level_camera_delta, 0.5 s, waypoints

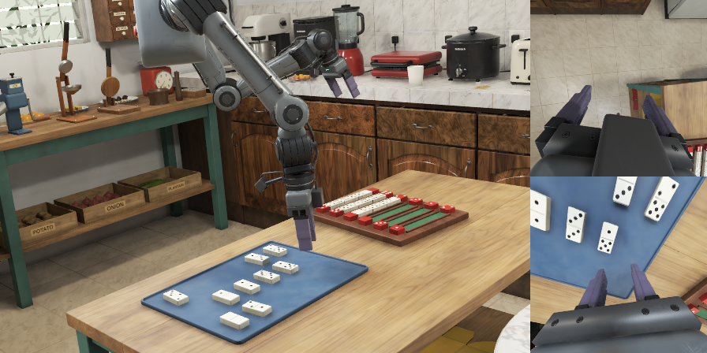R 47 543 1414, 6 100 -1, 20 0 98, 44. L 248 377 2356, 39 91 14, 49 -7 -87, 94. Base. Camera 1434, -2 27 96, 100 8 0

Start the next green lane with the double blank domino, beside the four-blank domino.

R393505343499544497500 L500500500 B500500500
